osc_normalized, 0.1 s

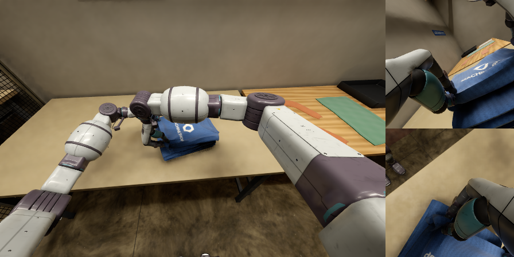R 593 111 112, 16 -57 -81, -23 78 -59, 3, tips 22 40 154, 29 65 154, 7 63 155. L 772 161 121, 18 -60 -78, -22 75 -62, 0, tips 22 -42 153, 30 -61 155, 4 -59 154. Base. Head -5 48. Camera 177 -7 673, 67 -6 -74, -9 -100 0

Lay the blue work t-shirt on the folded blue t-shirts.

[-0.006, 0.021, -0.021, -0.013, -0.006, 0.006, 1.00, 0.000, 0.000, 0.000, 0.000, 0.000, 0.000, 0.000, 0.000, 0.000, -0.005, 0.019, -0.022, 0.000, 0.000, 0.000, 1.00, 0.000, 0.000, 0.000, 0.000, 0.000, 0.000, 0.000, 0.000, 0.000, 0.000, 0.000, 0.000, 0.000, 0.000]
